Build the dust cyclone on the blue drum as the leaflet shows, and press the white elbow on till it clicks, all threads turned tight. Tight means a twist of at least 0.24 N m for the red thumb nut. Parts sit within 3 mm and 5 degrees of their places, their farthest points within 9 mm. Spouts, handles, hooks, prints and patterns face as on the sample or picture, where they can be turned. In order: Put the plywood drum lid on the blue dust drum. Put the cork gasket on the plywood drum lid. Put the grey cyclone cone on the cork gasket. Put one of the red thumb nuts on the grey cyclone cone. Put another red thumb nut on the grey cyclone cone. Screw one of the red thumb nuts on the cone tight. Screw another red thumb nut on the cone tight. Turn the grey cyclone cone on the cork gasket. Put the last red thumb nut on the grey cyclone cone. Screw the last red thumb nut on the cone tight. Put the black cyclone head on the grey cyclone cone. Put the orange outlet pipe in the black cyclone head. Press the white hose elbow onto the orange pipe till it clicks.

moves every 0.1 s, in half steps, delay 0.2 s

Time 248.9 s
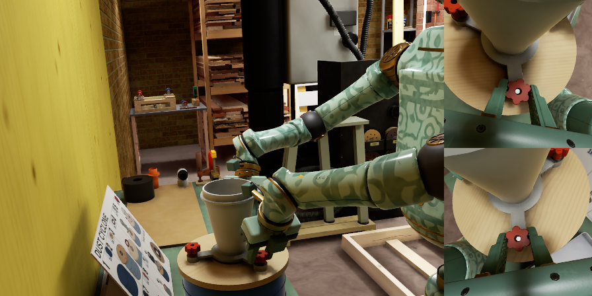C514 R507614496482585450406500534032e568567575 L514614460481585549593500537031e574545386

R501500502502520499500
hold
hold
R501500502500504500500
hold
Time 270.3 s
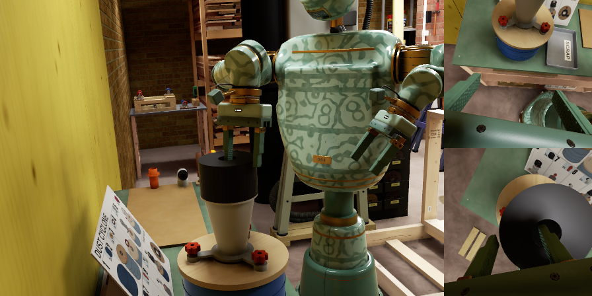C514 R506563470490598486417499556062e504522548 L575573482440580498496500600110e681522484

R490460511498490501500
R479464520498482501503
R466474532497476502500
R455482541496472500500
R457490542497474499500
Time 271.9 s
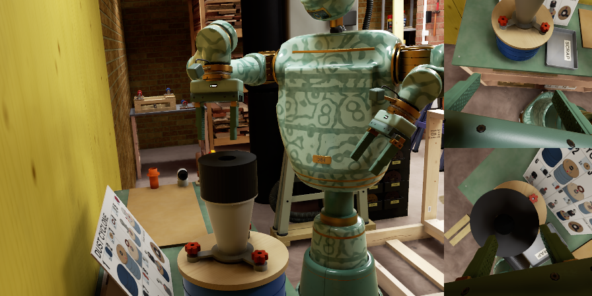C514 R493552482493598480405499530065e485521561 L574573483440580498497500600110e679522484

B493476473
B491471467
B489465462
B488460457
B487456451
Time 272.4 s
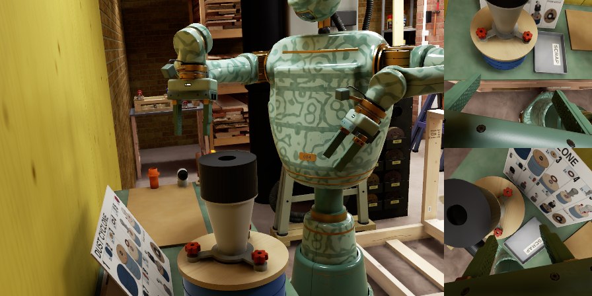C514 R474552504491598481408499540065e475521584 L555573496440580504508500600110e659522487

B485453447
B484450444
B483448441
B483446439
B482445438
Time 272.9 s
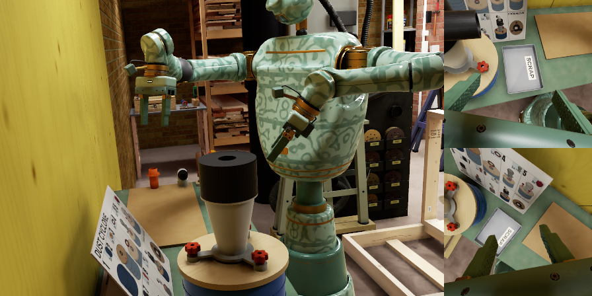C514 R444552551487598483418499557065e461521629 L522573527442580516527500596110e623522498

B482445438
B482445439
B483446440
B484448442
B485452445
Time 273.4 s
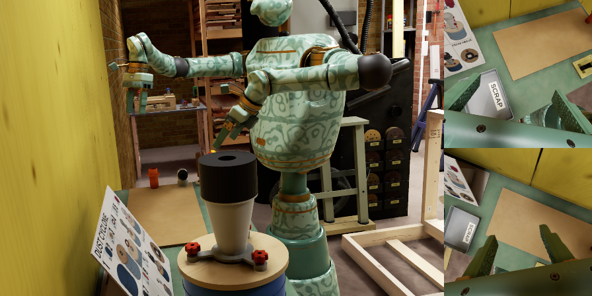C514 R422552611484598486433500574065e456521683 L493573570447580528548500588110e585522519

B486455449
B487459454
B489463459
B490468464
B492473470
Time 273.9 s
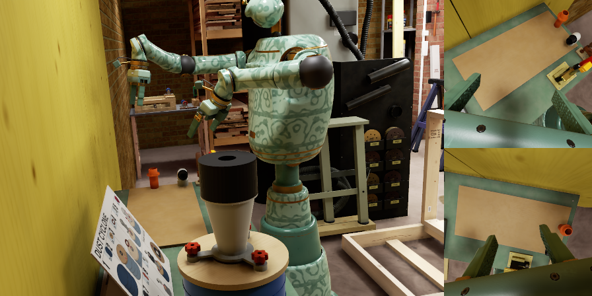C514 R415552661481598489447500585065e461521726 L477573609453580537563500578110e558522541

B494479477
B496485484
B498491490
hold
hold
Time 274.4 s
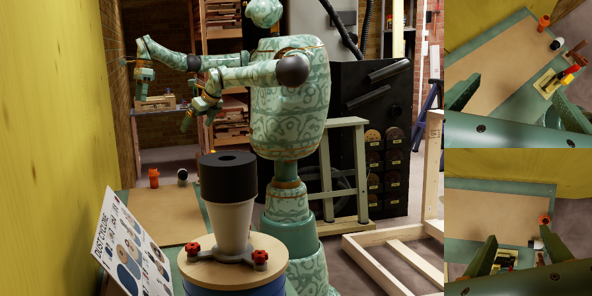C514 R414552684481598490454500589065e465521744 L472572626456580541569500573110e548522552

hold
hold
hold
hold
hold
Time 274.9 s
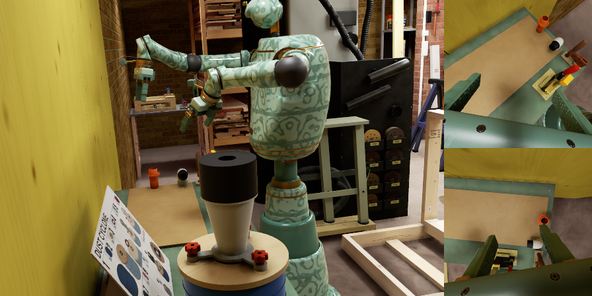C514 R414552683481598490454500589065e465521744 L472573626456580541569500573110e547522552

hold
R503510505500498500500
R503524512500494500500
R502546522498490501500
R504566530498486501500
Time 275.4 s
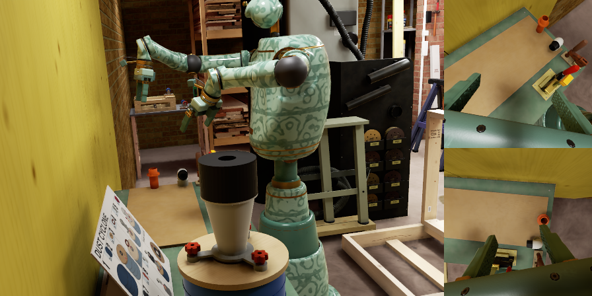C514 R415554684481598490452499588065e465523746 L472573626456580541569500573110e547522552

R504586537499482503500
R504598542498478504500
R506602545498476504500
R506602545497478502500
R505602544497478502500
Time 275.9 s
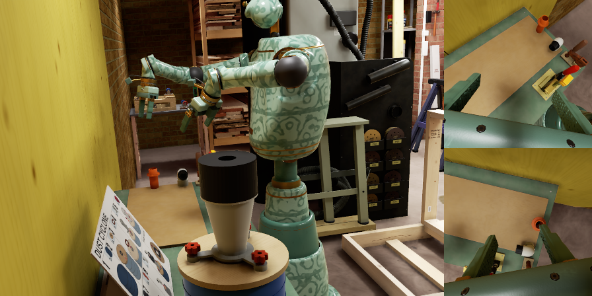C514 R415577694481597485438499578065e468540759 L472573626456580541569500573110e547522552

R504602542497478502500
R506602541499478503500
R506602541499478503500
R505600539498478504500
R503596536497478502500
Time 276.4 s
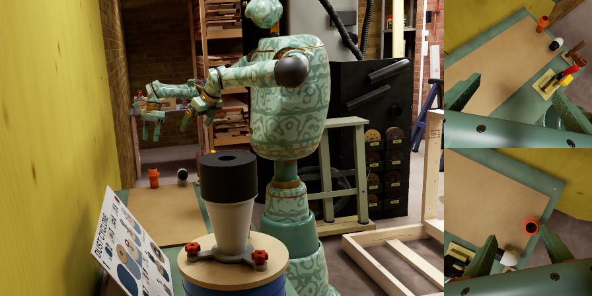C514 R417604705483596480423500564065e476556768 L472573626456580541569500573110e547522552

R502582527497482502500
R501566518498486501500
R502546511499490503500
R500528504
R501512502500498500500
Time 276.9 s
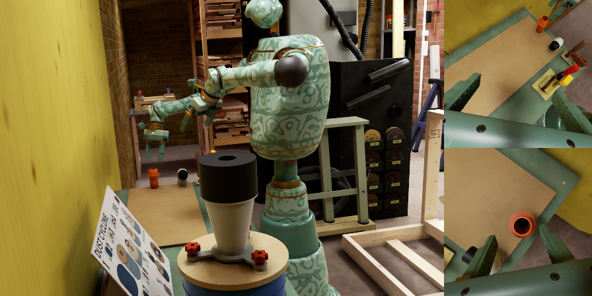C514 R417624711485596475414500551065e481565770 L472573626456580541569500573110e547522552

hold
hold
R496508500
R493518500
R491530496
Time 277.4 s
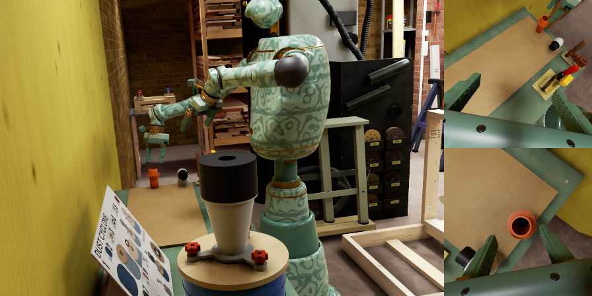C514 R417626711486596475414500551065e481565769 L472573626456580541569500573110e547522552

R491536493501500502500
R495534491
R498528492
R498518497
R499510498
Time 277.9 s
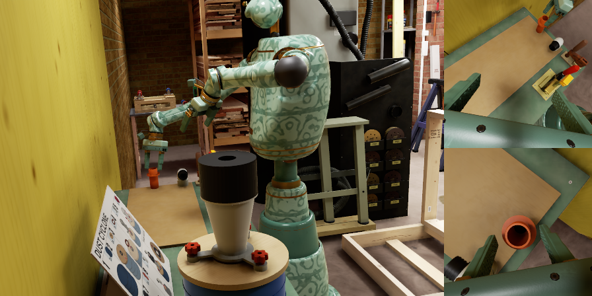C514 R415635710485596475414500551065e481568764 L472573626456580541569500573110e547522552

R500504500
hold
hold
R500498500500500500460
hold
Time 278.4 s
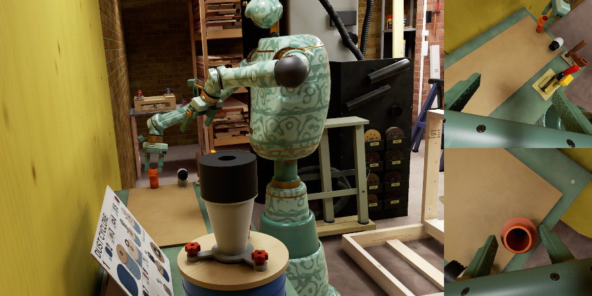C514 R415636709485596475414500551065e481568763 L472573626456580541569500573110e547522552

hold
hold
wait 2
R502488499
R502474499
R500450496500504500500
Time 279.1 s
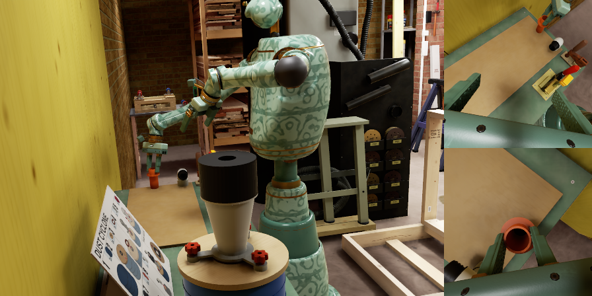C514 R415635709485596475414500551037e481568763 L472573626456580541569500573110e547522552

R500428488500506500500
R498410478499506498500
R498400473499506498500
R498394469499508498500
R497394467500508500500
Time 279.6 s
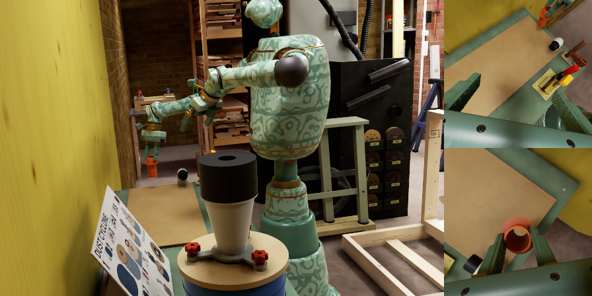C514 R414616705484596476416500555037e478562766 L472573626456580541569500573110e547522552

R497394464500508500500
R498394466500508500500
R498394466499508498500
R498396466499506498500
R497396464500506500500
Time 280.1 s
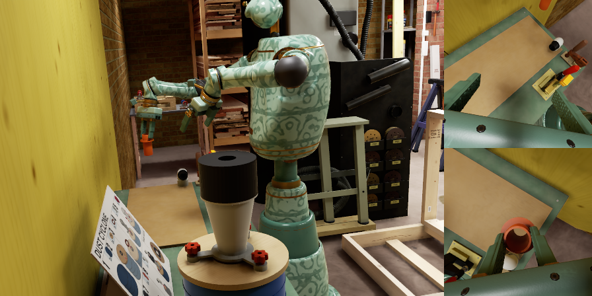C514 R413589697482596477421500561037e471549762 L472573626456580541569500573110e547522552

R497396464500508500500
R497396464500508500500
R499396463500508500500
R498396466500508500500
R498396466500508500500
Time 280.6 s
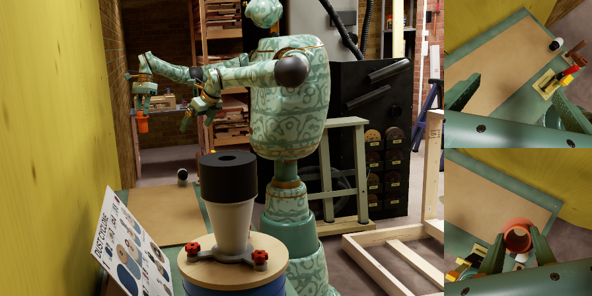C514 R412561687481596478425500566037e466532753 L472573626456580541569500573110e547522552

R498398466500508500500
R499404468500506500500
R499418475498506501500
R499436479
R499458487500504500500
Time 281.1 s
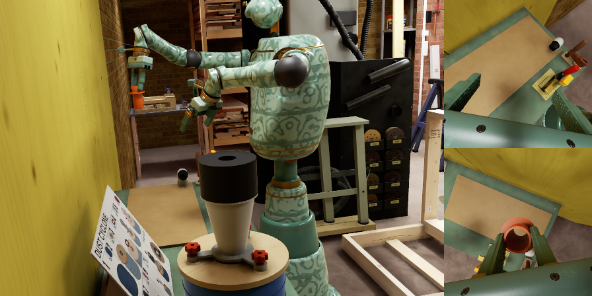C514 R412536679480596479430500571037e466514740 L472573626456580541569500573110e547522552

R499474491
R500486496
hold
hold
hold
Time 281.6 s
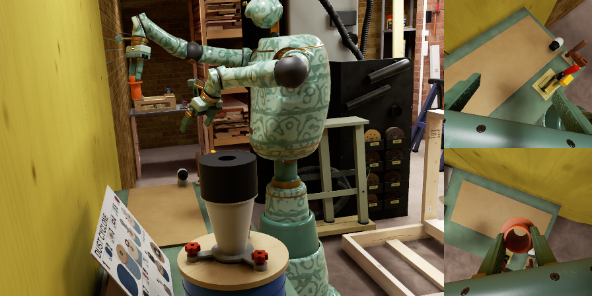C514 R412530677479596480431500572037e468508736 L472573626456580541569500573110e547522552

hold
hold
B501504504
B502510511
B503517519
B505525526
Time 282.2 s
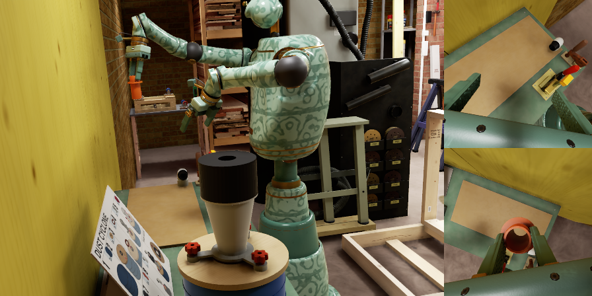C514 R412530675480596479430501572037e467508733 L473572625456580541568500573110e549522550

B506532533
B507538540
B508543547
B508549552
R503498498 B509554557
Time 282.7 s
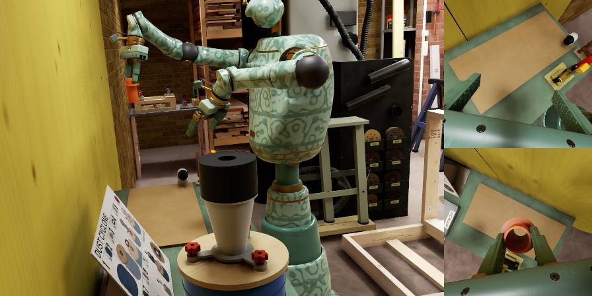C514 R414530642482596477422501563037e462508702 L481573599452580535559500581110e567522532

B509557561
B509559564
B509561565
R504498502498500501500 B510563566
B510563566
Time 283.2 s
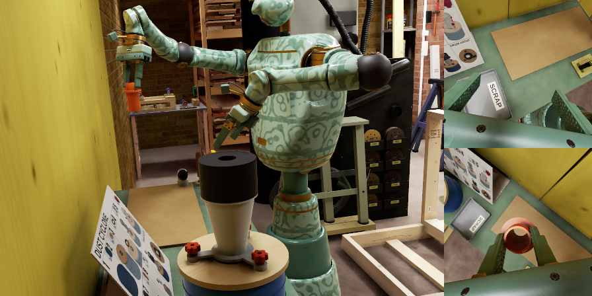C514 R430530581488596474411501545037e464508649 L504573553445580524540500592110e604522507

B510562566
B509560564
B509557561
B509554557
B508549553
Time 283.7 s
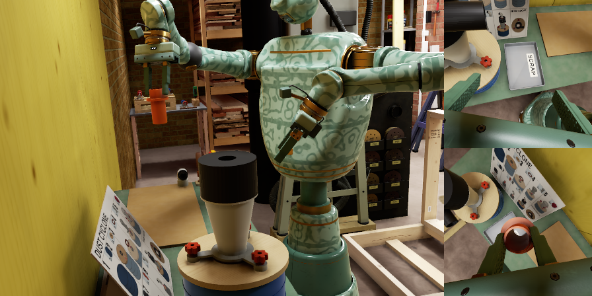C514 R462530520494596471402501522037e478509596 L541573511441580510517500598110e648522490

B508544547
B507538541
B506532534
B505526527
B504519520
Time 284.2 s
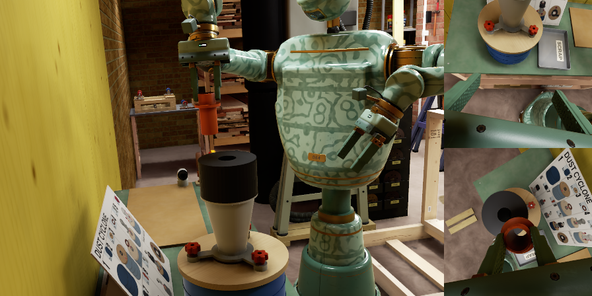C514 R495530481499596471400500505037e495509560 L573573486440580500500500600110e681522484

B502511512
hold
hold
hold
hold
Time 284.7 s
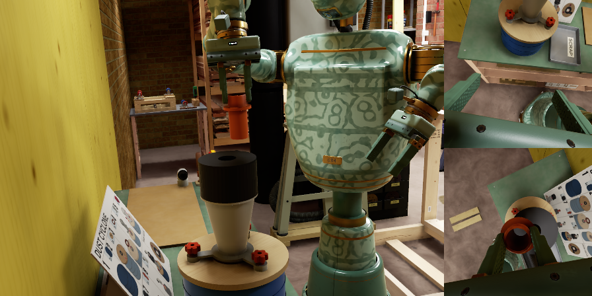C514 R505530471500596471400500500037e500509552 L584573480440580497495500600110e688522484

hold
hold
R499498503
hold
hold
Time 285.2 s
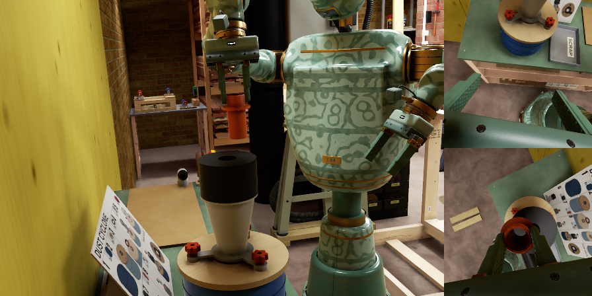C514 R505530471501596471400500500037e500509552 L583573480440580497495500600110e688522484

hold
R494506506
R486514511500502500500
R475524517
R472530519500504500500
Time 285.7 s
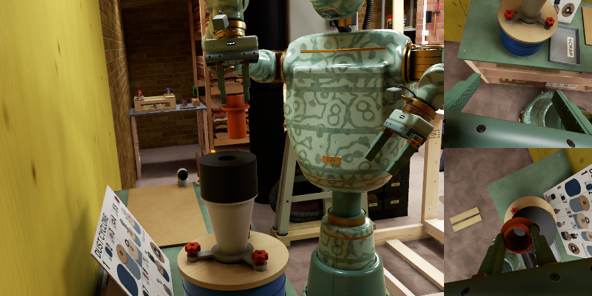C514 R504531472500596470400500500037e498510554 L583573480440580497495500600110e688522484

R479528515
R487520510
R496508505
hold
hold
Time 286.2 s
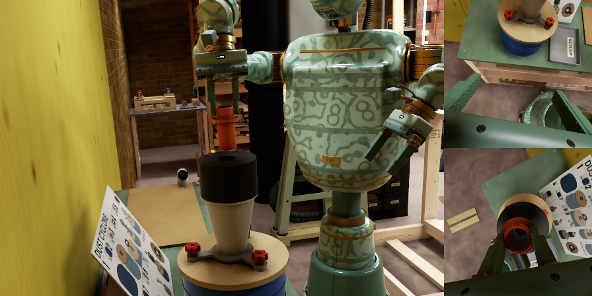C514 R498537475500595470400500502037e493515557 L583573480440580497495500600110e688522484

hold
R501506502
R501512502
R499516503
R499516503501500502500
R499516503
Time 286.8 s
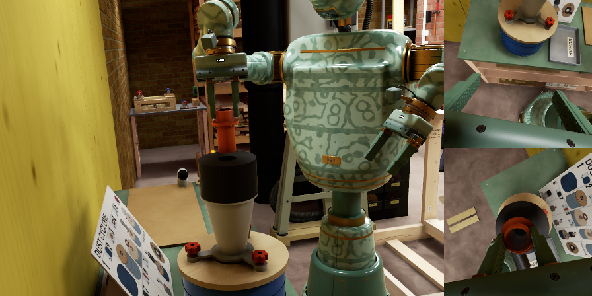C514 R499539475500596470400500502037e492516557 L583573480440580497495500600110e688522484

R501516502
R500512500
R500508500
R500506500
hold
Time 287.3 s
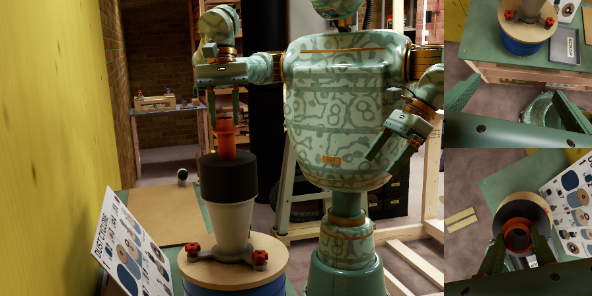C514 R499543475499596471400500502037e491519558 L583573480440580497495500600110e688522484

hold
R500508500
R501512502
R501518502
R500520500
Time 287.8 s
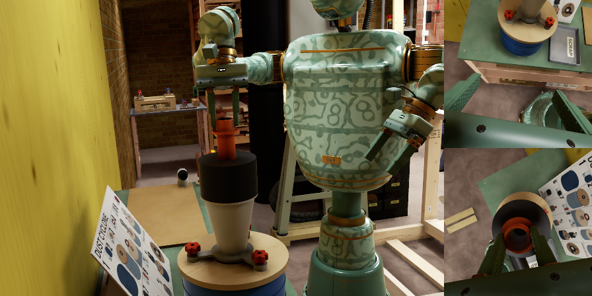C514 R499544475499596470400499502037e491519558 L583573480440580497495500600110e688522484

R500518500
R500516500
hold
hold
hold
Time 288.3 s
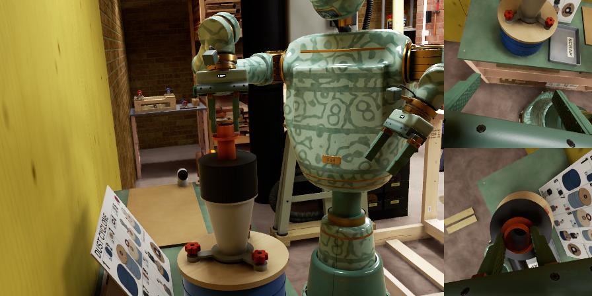C514 R498547475499596471400500502037e491521558 L583573480440580497495500600110e688522484

R501514502
R501524502
R500538500
R500546500
R500544500
R500536500
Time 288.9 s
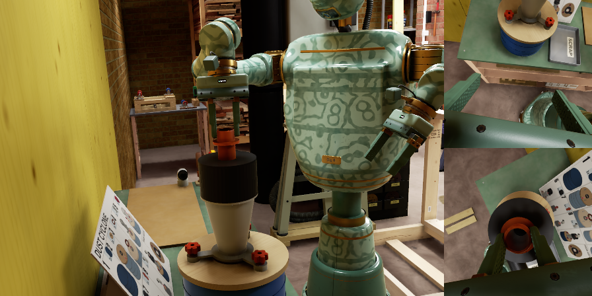C514 R498551475499595470400500502037e490525559 L583573480440580497495500600110e688522484

R500528500
R500522500
R500520500
R500520500
R500522500
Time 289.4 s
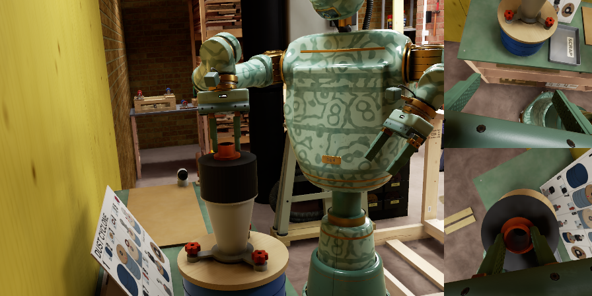C514 R499558475499596470400500502037e490528560 L583573480440580497495500600110e688522484

R500524500
R500526500
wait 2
R500518500
R500510500
R500504500
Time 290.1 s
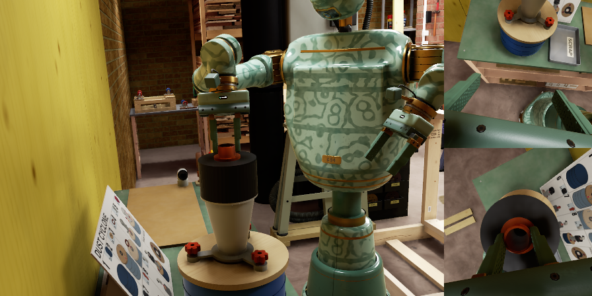C514 R499558475499595470400499502037e489529560 L583573480440580497495500600110e688522484

R500500500
R500498500
R500500500500500500522
hold
hold
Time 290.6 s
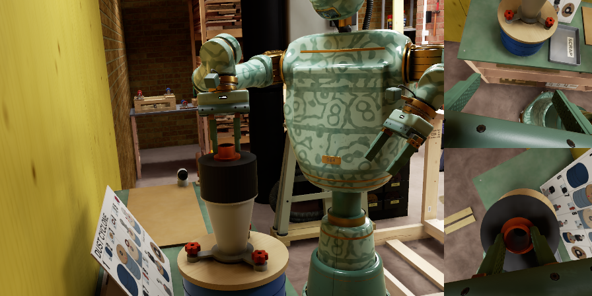C514 R499558475499596471400500502052e490528559 L583573480440580497495500600110e688522484

R501498502
R501496502
R500486500
R500476500
R500462504500498500500
R497456511502494499500
